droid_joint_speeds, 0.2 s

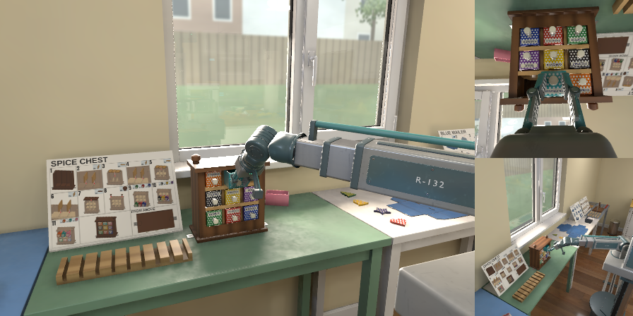R joints -36 94 49 50 -31 -56 -136, 670 331 1013, 74 1 -67, -2 100 0, 29. Torso joints 640. Base. Camera -250 652 1318, 92 -31 -23, -32 -95 0

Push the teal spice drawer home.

[0.07, -0.01, 0.031, 0.031, 0.04, 0.04, -0.07, 0.70, 0.000, 0.000, 0.000, 0.00]
